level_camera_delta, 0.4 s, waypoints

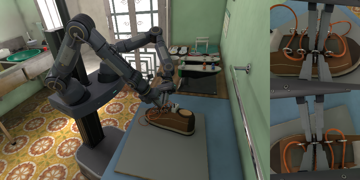R 75 563 718, 54 84 7, 74 -43 -51, 5. L 98 574 742, -27 51 -82, -74 43 52, 10. Base. Camera 672, -6 53 85, 99 11 0

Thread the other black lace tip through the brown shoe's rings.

R499501499500500500515 L500500500500500500490 B500500500
